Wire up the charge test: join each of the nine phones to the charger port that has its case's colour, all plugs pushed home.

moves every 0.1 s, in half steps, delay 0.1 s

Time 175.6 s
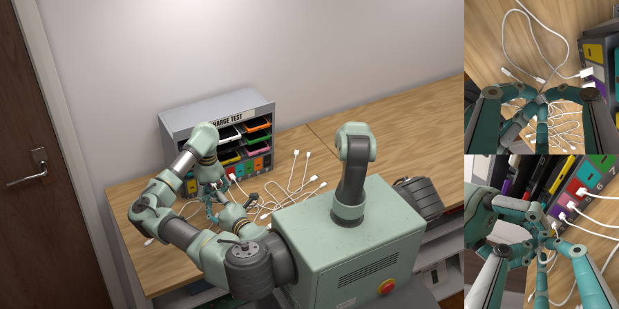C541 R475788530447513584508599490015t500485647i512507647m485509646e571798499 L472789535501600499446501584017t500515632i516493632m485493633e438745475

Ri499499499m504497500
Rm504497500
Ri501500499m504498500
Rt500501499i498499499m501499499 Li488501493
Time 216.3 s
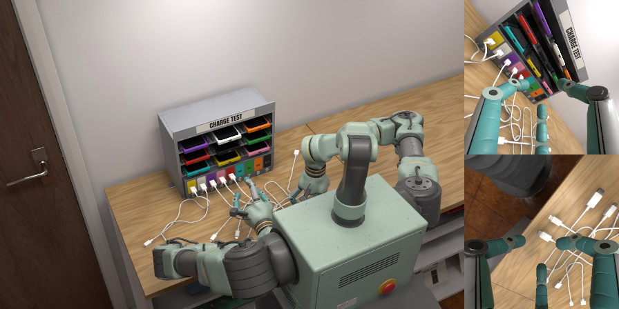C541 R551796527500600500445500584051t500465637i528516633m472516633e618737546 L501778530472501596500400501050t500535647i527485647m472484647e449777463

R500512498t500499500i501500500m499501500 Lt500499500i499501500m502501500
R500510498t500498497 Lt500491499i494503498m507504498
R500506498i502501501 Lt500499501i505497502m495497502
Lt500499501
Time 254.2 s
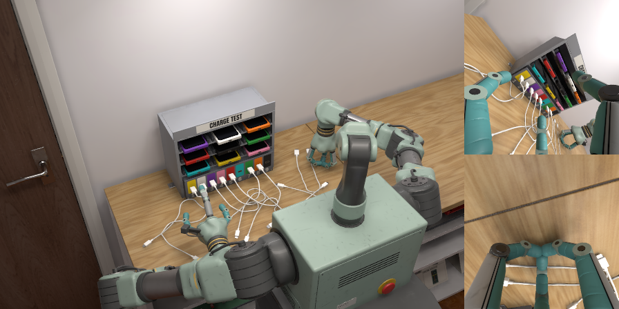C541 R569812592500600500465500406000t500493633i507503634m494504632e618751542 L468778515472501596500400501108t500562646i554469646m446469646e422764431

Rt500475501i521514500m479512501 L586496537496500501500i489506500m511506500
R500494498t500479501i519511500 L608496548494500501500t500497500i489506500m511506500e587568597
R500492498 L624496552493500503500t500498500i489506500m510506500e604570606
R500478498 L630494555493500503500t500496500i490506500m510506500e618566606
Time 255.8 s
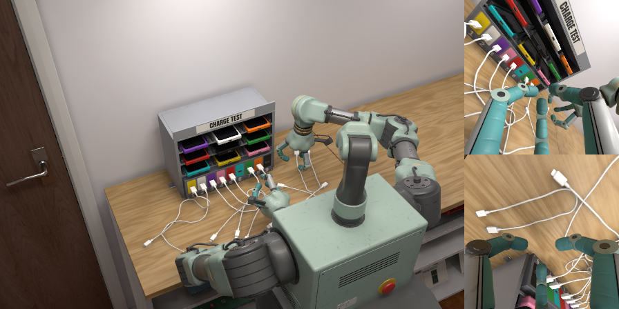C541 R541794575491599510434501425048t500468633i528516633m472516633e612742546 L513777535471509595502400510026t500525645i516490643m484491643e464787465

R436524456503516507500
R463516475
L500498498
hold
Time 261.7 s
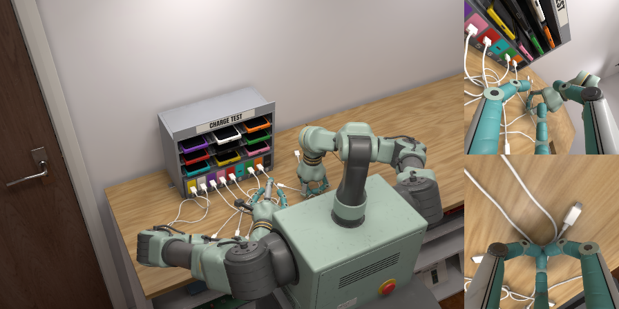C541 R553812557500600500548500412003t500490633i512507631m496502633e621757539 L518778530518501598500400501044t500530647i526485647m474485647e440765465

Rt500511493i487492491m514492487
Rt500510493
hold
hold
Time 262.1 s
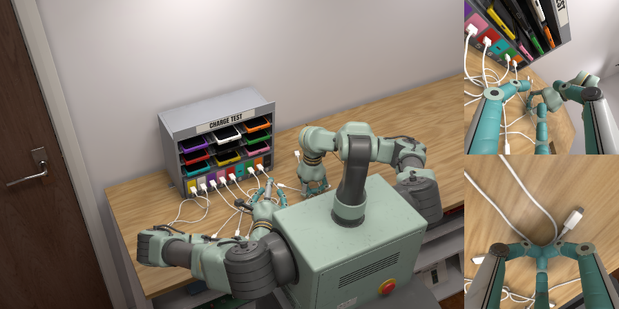C541 R553812557500600500548500412000t500493631i508505630m497502632e621757539 L518778530518501598500400501044t500530647i526485647m474485647e440765465

R505498495
R513498492
R529496484
R546494476
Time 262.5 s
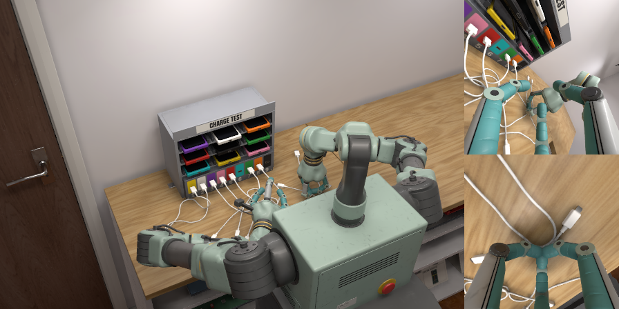C541 R554812557500600500548500412000t500493631i508504630m497502632e622757539 L518778530518501598500400501044t500530647i526485647m474485647e440765465

R557494470
R546494476
hold
R509496493
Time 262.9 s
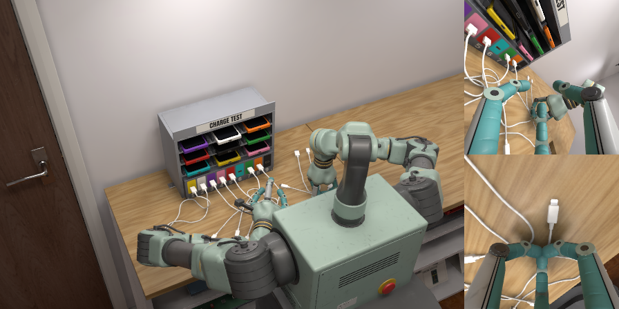C541 R562812553500600500548500412000t500493631i508504630m497502632e629756537 L519778530518501598500400501044t500530647i526485647m474485647e440765465

L498498498
hold
hold
R511496492
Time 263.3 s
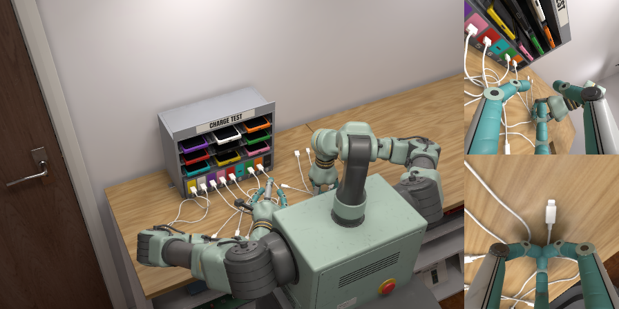C541 R562812553500600500548500412000t500493631i508504630m497503632e631756537 L518778530518501598500400501044t500530647i526485647m474485647e440765465

R529498482
R533498480
hold
R511498492
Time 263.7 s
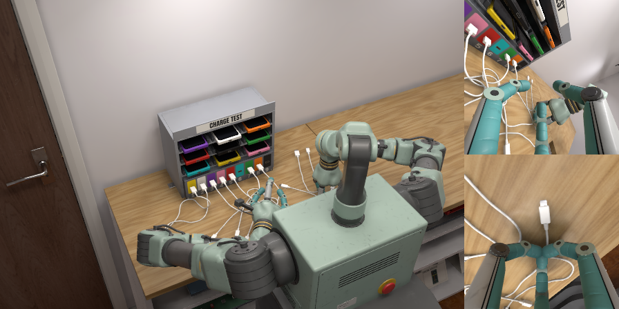C541 R566812551500600500548500412000t500493631i508504630m497502632e634755536 L519778530518501598500400501044t500530647i526485647m474485647e440765465

hold
hold
hold
hold
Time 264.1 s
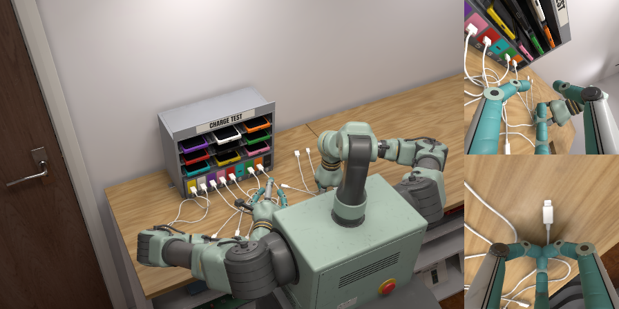C541 R567812551500600500548500412000t500493631i508504630m497502632e635755535 L519778530518502598500400502044t500530647i526485647m474485647e440765465

hold
hold
hold
Rt500508494i492496493m512493489 L498496502500492500500
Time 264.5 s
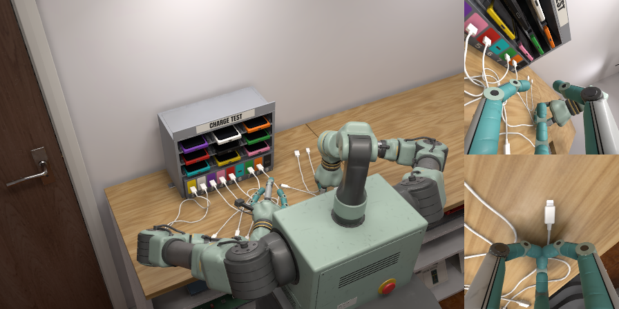C541 R567812550500600500548500412000t500493631i508504630m497502632e635755535 L519778530518501598500400501044t500530647i526485647m474485647e440765465

Rt500497498i501501498m500499496 L495496505498484502500
R500496498t500483502i513508502m484509501 L490494511495468503500
Rt500476502i519511503m476513501 L486494514492454503500
R500494498 L483494518489444505500
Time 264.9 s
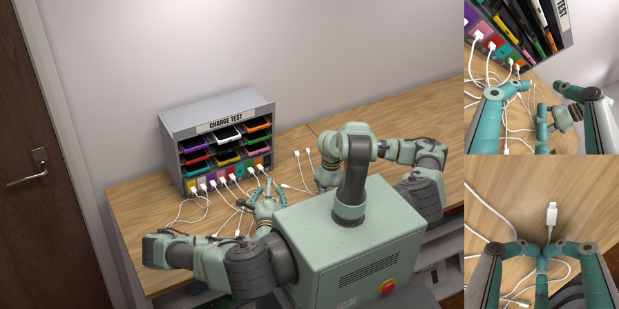C541 R567812551500600500548500412012t500484632i513508630m491506631e635755535 L517778531508503600501400503044t500530647i526485647m474485647e442768465

R498492498m485509501 L481494520489440505500
R498484498t500496500i506503501m490505501 L484494516491450505500
R498470498i502501500m496502500 L486496512493462503500
R494446499m499500500 L491496505496476501500
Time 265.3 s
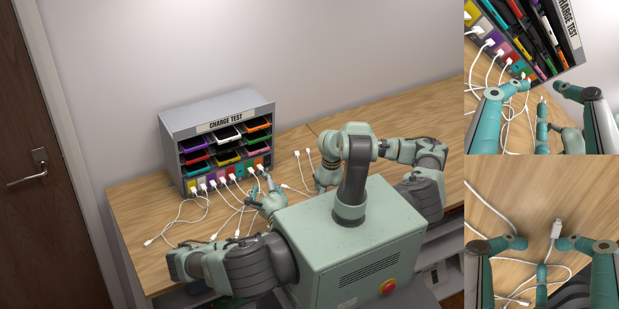C541 R567811551500600500548500412048t500468633i527516633m472516633e635754535 L514777535479508597502400509044t500530647i526485647m474485647e457783465

R488426502502498500500m501499500
R468416510502492500500
R449420519506480501500 L498498498
R423438529510460503500
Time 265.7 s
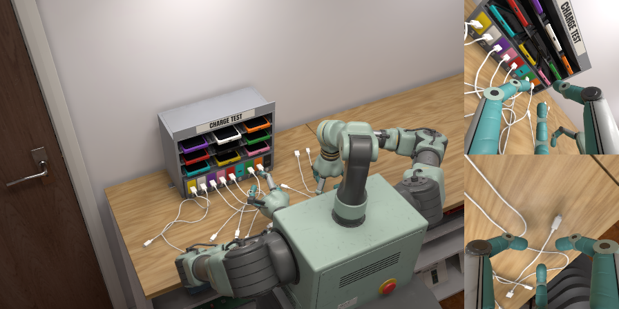C541 R563799552500600501551501414048t500468633i528516633m472516632e632747539 L513777535471509595501401510044t500530647i526485647m474485647e463787465

R404458539513440506500
R391476545519424507500
R384490546521416507500e398550508
R389506545521422507500
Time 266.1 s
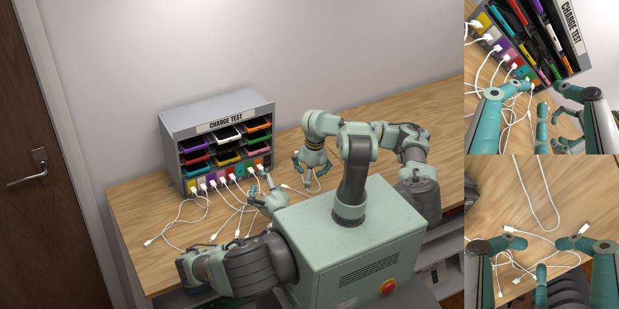C541 R550794558496600507574508434048t500468633i528516633m472516632e622747543 L513777535471509595501401510044t500530647i526485647m474485647e463787465

R397518540517436507500
R419524531512456504500
R442524522
R466516511
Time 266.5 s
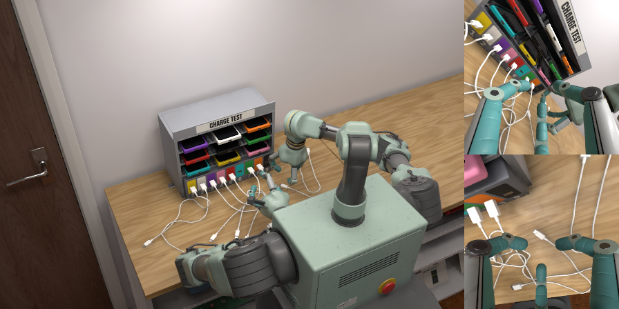C541 R534797565489599513592515463048t500468633i528516633m472516632e608755542 L513777535471509595501401510044t500530647i526485647m474485647e464787465

R485508504502496500500
R494502499
hold
hold
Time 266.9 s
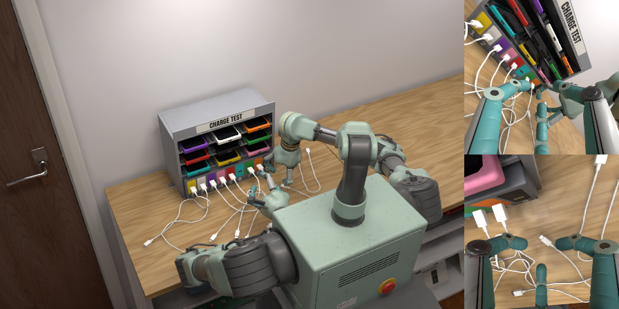C541 R531799566489598513593515466048t500468633i528516633m472516632e603758542 L513777535471509595501401510044t500530647i526485647m474485647e464787465

hold
R500520498500510502500t500504500i496498500m504498500
R500544498497520504500m505498500
R502560498497524504500i496498500
R500560498497522504500t500502500i496498500m504498500
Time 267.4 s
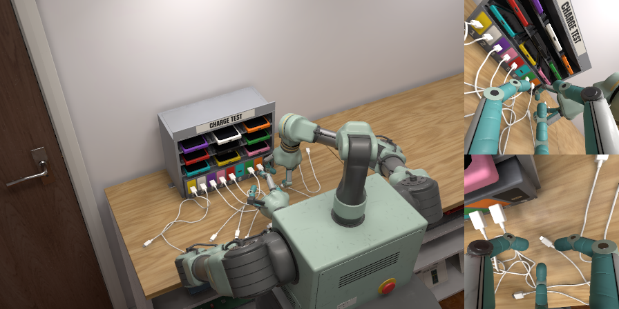C541 R531801567489598514591516462043t500471633i525515633m474515633e604760541 L513777535471509595501401510044t500530647i526485647m474485647e463787465

R500548498t500507500i496498500m504497500
R500536498500508502500t500506500i496498500m504497500
R500524498i496497500m504497500
R500514498t500503500i496497500m504498500
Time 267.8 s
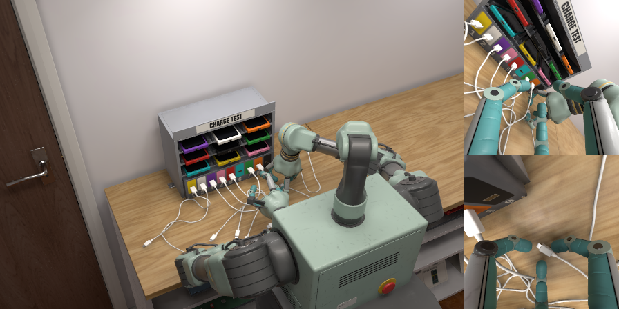C541 R531810567488598513587517454032t500476633i521512633m479512633e604765538 L513777535471509595501401510044t500530647i526485647m474485647e463787465

Rt500503500i496497500m504498500
Rt500503500i496498500m504498500
Rt500504499i496498500m504498500
Rt500504500i496498500m504498501
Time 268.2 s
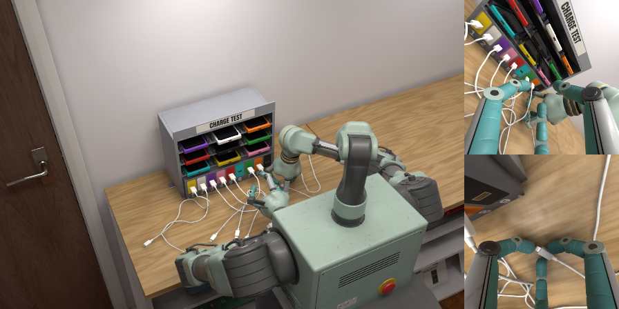C541 R531812567488598513587517453023t500480633i517509633m484509632e604766537 L513777535471509595501401510044t500530647i526485647m474485647e463787465

Rt500504500i496498500m504498501
Rt500504500i496498500m504498501
Rt500500499i499500500m501500500
Rt500502498i496498497m503498497
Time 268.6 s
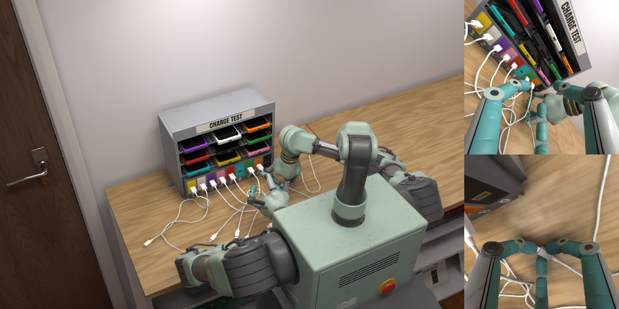C541 R531812567488598513587517453016t500484633i513508633m487507633e604766537 L513777535471509595501401510044t500530647i526485647m474485647e463787465

Rt500504496i493496494m506496495
Rt500506496i491495493m509495494
Rm509496494
Rm509497495
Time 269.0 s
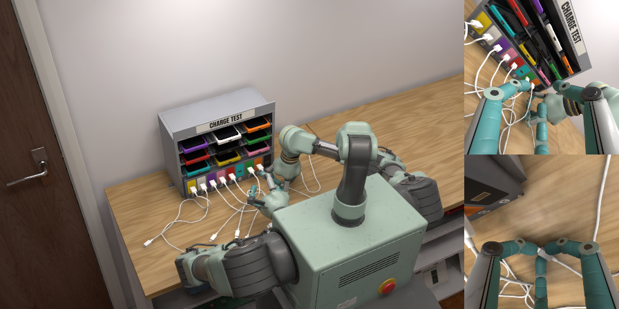C541 R531812567488598513587517453014t500485631i513506632m487506632e604766537 L513777535471509595501401510044t500530647i526485647m474485647e463787465

Ri491498495
R501490496t500503499i488496493m512497493
R505480497i487496492m512496492
R510460497500502500500t500503498
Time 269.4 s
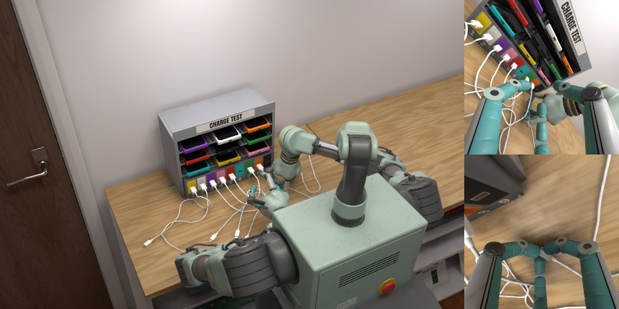C541 R531812567488598513587517453010t500489629i513504632m487504632e604766538 L513777535471509595501401510044t500530647i526485647m474485647e463787465

R518440499500504500500i487496491m513496491
R535432507500518500500e524462518
R554438518500536500500
R576456535500560500500
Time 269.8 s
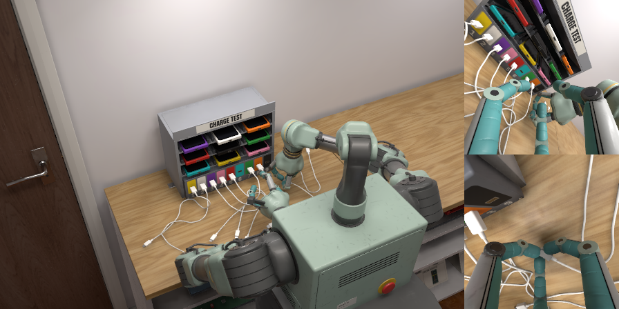C541 R534805567488598514585517451010t500489629i513504632m487504632e606762540 L513777535471509595501401510044t500530647i526485647m474485647e463787465

R592474550500580500500
R605486555500592500500
R611494554500600500500
R619496543500600500500t500503499
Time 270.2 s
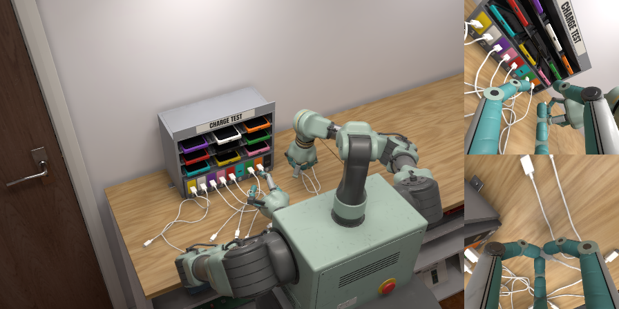C541 R547800574494598517561517423010t500489629i513504632m487504632e615756541 L513777535471509595501401510044t500530647i526485647m474485647e463787465

R622496534500600498500
R626496520500598498500
R626496512500598498500
R622498491500600500500
